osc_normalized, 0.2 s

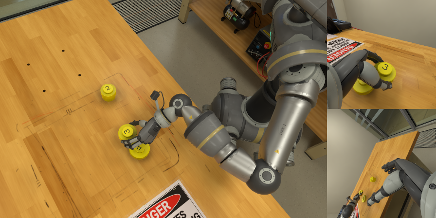R 576 -173 1106, 9 99 -6, 91 -11 -40, 81, tips 13 -10 103, 18 89 104, 3 90 105, -11 90 102, -24 88 86. L 672 403 915, 73 -8 -68, -11 -99 0, 56, tips 12 -5 105, 19 -74 106, 5 -74 105, -9 -35 47, -18 -35 42. Camera 613 693 1660, -5 -48 -88, -98 -15 14

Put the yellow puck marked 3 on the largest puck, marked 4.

[0.000, 0.000, 0.000, 0.000, 0.000, 0.000, -1.00, 0.000, 0.000, 0.000, 0.000, 0.000, 0.000, 0.000, 0.000, 0.000, 0.000, 0.000, 0.000, 0.000, 0.000, 0.000, -0.193, 0.091, -0.023, -0.003, 0.003, 0.076, -0.02, 0.000, 0.000, 0.000, 0.000, 0.000, 0.000, 0.000, 0.000, 0.000, 0.000, 0.000, 0.000, 0.000, 0.000, 0.000]
